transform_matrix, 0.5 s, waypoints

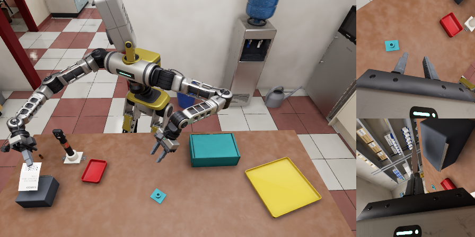R 680 -102 161, 45 84 -29, -29 -17 -94, 0. L 394 353 160, 51 -29 -81, -45 -89 4, 40. Base. Camera 817 661 947, -62 -30 -72, -46 89 2
right matrix: 0.844 -0.293 0.449 0.680 -0.508 -0.172 0.844 -0.102 -0.170 -0.941 -0.294 0.161; gripper: 0.000
left matrix: 0.733 -0.447 0.513 0.394 -0.342 -0.894 -0.290 0.353 0.588 0.037 -0.808 0.160; gripper: 0.040
base: 0.000 0.000 0.000

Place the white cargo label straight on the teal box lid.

right matrix: 0.844 -0.293 0.449 0.680 -0.508 -0.171 0.844 -0.102 -0.171 -0.941 -0.294 0.172
